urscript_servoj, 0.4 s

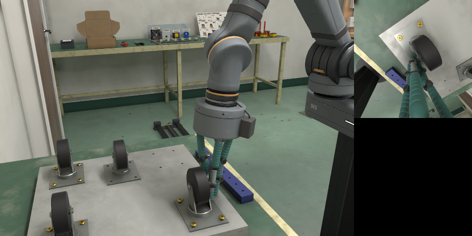R joints -27 19 27 126 -5 23 -101, 530 120 826, 12 2 -99, 97 23 12, 14. Torso joints 695. Base. Camera 754 651 1215, -26 -90 -36, -96 29 -2
servoj([-0.4723, 0.3309, 0.4763, 2.1995, -0.0915, 0.4033, -1.7708])
rq_move(226)
set_torso([0.695])
set_base([0.000, 0.000, 0.0000])

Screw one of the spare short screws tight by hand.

servoj([-0.6076, 0.4667, 0.5031, 2.1377, -0.2355, 0.4669, -1.1816])
rq_move(254)
set_base([0.000, 0.000, -0.0005])
